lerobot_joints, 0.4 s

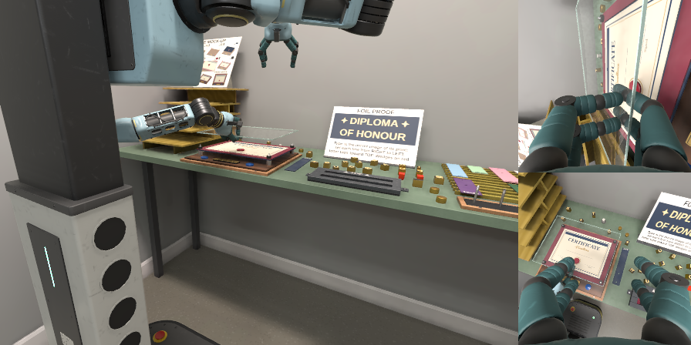R joints 87 47 -66 115 -110 85 -44, 532 -118 1177, 58 21 -79, 34 -94 -1, 79, tips 18 -48 131, 19 48 131, -19 48 131, -19 -47 131. L joints 1 6 -38 107 -41 -53 49, 541 55 926, 92 0 -38, -38 2 -92, 0, tips 18 18 133, 19 12 108, -19 13 108, -19 20 133. Torso joints 749. Base. Camera -349 -519 1074, 85 45 -29, 47 -88 2
{"right_j1.pos": 87.3, "right_j2.pos": 46.9, "right_j3.pos": -65.5, "right_j4.pos": 115.4, "right_j5.pos": -109.9, "right_j6.pos": 85.0, "right_j7.pos": -44.0, "right_grip.pos": 71, "right_thumb_x.pos": 18.5, "right_thumb_y.pos": -48.1, "right_thumb_z.pos": 131.5, "right_index_x.pos": 18.6, "right_index_y.pos": 47.6, "right_index_z.pos": 131.3, "right_middle_x.pos": -18.6, "right_middle_y.pos": 47.8, "right_middle_z.pos": 131.3, "right_ring_x.pos": -18.6, "right_ring_y.pos": -47.4, "right_ring_z.pos": 131.5, "left_j1.pos": 1.5, "left_j2.pos": 5.5, "left_j3.pos": -37.9, "left_j4.pos": 106.6, "left_j5.pos": -41.4, "left_j6.pos": -53.1, "left_j7.pos": 48.7, "left_grip.pos": 0, "left_thumb_x.pos": 18.5, "left_thumb_y.pos": 18.0, "left_thumb_z.pos": 132.7, "left_index_x.pos": 18.6, "left_index_y.pos": 12.3, "left_index_z.pos": 108.0, "left_middle_x.pos": -18.6, "left_middle_y.pos": 13.2, "left_middle_z.pos": 108.4, "left_ring_x.pos": -18.6, "left_ring_y.pos": 20.3, "left_ring_z.pos": 132.6, "t1.pos": 749.0, "forward.pos": 0.0, "left.pos": 0.0, "turn_left.pos": 0.0}

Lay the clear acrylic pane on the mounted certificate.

{"right_j1.pos": 87.2, "right_j2.pos": 46.9, "right_j3.pos": -65.5, "right_j4.pos": 115.5, "right_j5.pos": -109.9, "right_j6.pos": 84.9, "right_j7.pos": -43.9, "right_grip.pos": 72, "right_thumb_x.pos": 18.5, "right_thumb_y.pos": -48.3, "right_thumb_z.pos": 131.4, "right_index_x.pos": 18.6, "right_index_y.pos": 47.9, "right_index_z.pos": 131.3, "right_middle_x.pos": -18.6, "right_middle_y.pos": 47.7, "right_middle_z.pos": 131.2, "right_ring_x.pos": -18.6, "right_ring_y.pos": -47.7, "right_ring_z.pos": 131.4, "left_j1.pos": 0.6, "left_j2.pos": 6.2, "left_j3.pos": -38.3, "left_j4.pos": 101.5, "left_j5.pos": -45.3, "left_j6.pos": -48.5, "left_j7.pos": 54.6, "left_grip.pos": 0, "left_thumb_x.pos": 18.5, "left_thumb_y.pos": -9.5, "left_thumb_z.pos": 119.1, "left_index_x.pos": 18.6, "left_index_y.pos": 20.4, "left_index_z.pos": 103.8, "left_middle_x.pos": -18.6, "left_middle_y.pos": 21.8, "left_middle_z.pos": 100.1, "left_ring_x.pos": -18.6, "left_ring_y.pos": 6.3, "left_ring_z.pos": 128.2, "t1.pos": 749.1, "forward.pos": 0.0, "left.pos": 0.0, "turn_left.pos": 0.0}
